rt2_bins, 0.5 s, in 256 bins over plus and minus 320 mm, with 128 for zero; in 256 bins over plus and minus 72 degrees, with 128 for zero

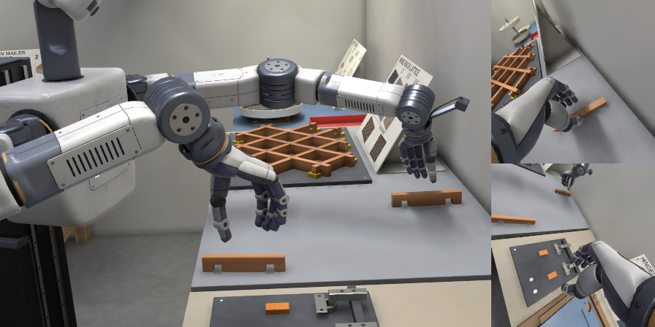R 501 -261 224, 0 0 -100, 57 82 0, 50, tips 15 14 125, 21 79 126, 4 79 125, -12 80 122, -27 82 109. L 723 450 78, 22 2 -98, 26 -96 4, 27, tips 15 -25 125, 21 -67 125, 4 -68 125, -13 -68 122, -28 -71 110. Base. Camera 806 -1104 598, -32 90 -30, 95 31 -6

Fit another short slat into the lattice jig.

0 128 128 128 128 128 128 121 128 128 128 128 128 128 128 128 128 128 128 128 128 128 128 128 128 120 128 128 128 183 128 128 128 128 128 128 128 128 128 128 128 128 128 128 128 128 128 128
